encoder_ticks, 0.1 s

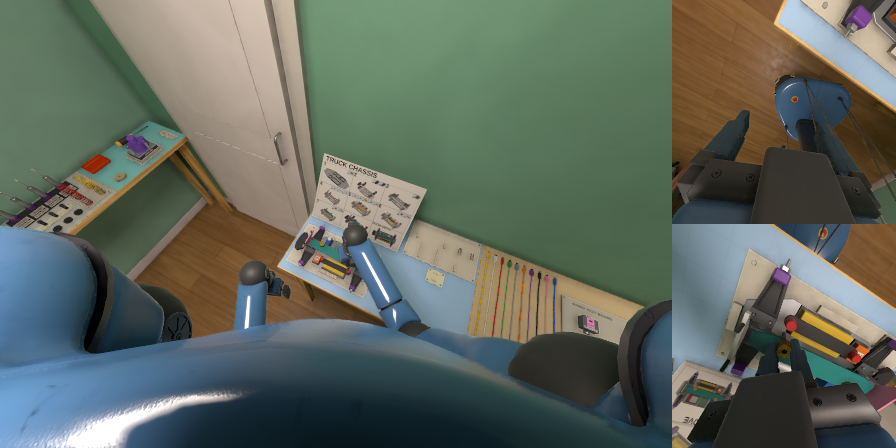R joints -31 4 92 0 -95 -167, 405 -17 893, 0 0 -100, -32 95 0, 20. L joints 11 -29 122 0 -93 -11, 255 250 904, 0 0 -100, 0 -100 0, 94. Torso joints 818. Base. Camera 95 8 1727, 49 5 -87, 11 -99 0
1690,2092,3090,2048,963,148,20,2174,1723,3435,2048,988,1922,94,818,0,0,2048

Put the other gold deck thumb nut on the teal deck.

1692,2092,3088,2048,965,226,0,2173,1723,3435,2048,987,1923,94,818,0,0,2048
